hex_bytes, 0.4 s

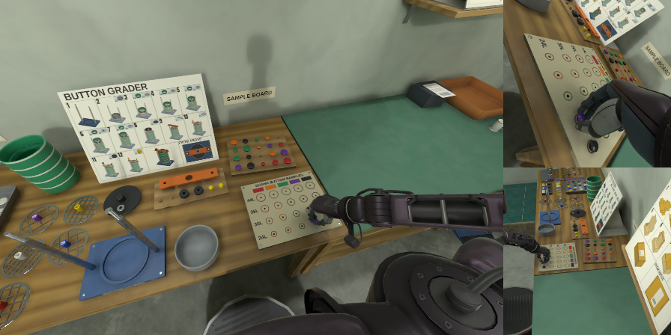R 190 558 253, 0 100 0, -72 0 69, 8, tips 12 27 105, 21 47 106, 5 47 105, -9 35 48, -18 34 44. Base. Head -20 51. Camera 582, 0 78 63, 100 0 0

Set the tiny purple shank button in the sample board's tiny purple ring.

800800800800800800D947EB76282881B87982080283D80F800800800800800800800800800800800
